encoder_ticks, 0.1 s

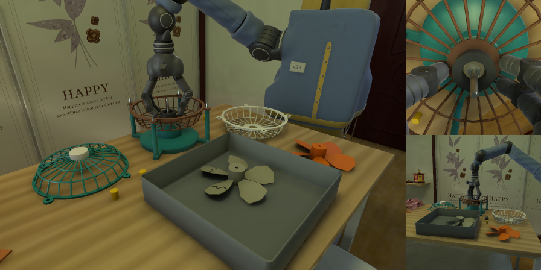R joints 138 39 -134 110 -68 29 -152, 717 -297 111, -1 0 -100, 57 -82 0, 58, tips 0 -41 176, 15 40 178, -15 39 178. Torso joints 459. Base. Camera 1295 236 384, -75 -51 -43, -56 83 -1
3615,2495,519,3303,1269,2382,313,58,0,-41,176,15,40,178,-15,39,178,459,0,0,2048

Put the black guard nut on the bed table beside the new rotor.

3592,2510,557,3301,1235,2368,545,58,0,-41,176,15,40,178,-15,40,178,459,0,0,2048
